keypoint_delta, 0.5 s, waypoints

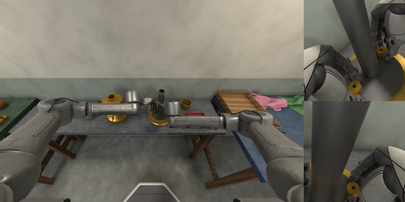R 116 630 498, -22 96 15, 54 -1 84, 24, tips 15 31 134, 25 70 136, 7 72 137, -11 63 131. L 5 628 497, 22 96 -15, -54 -1 -84, 25, tips 15 -31 134, 26 -71 136, 6 -74 136, -11 -64 131. Base. Head 0 46. Camera 684, 0 72 69, 100 0 0

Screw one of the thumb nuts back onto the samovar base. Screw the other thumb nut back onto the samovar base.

R504501532544500427450501444t499495500i500504499m500502499r500511500 L502500468551500558457499573t499504500i498497500m500499499r500489500 B500500500
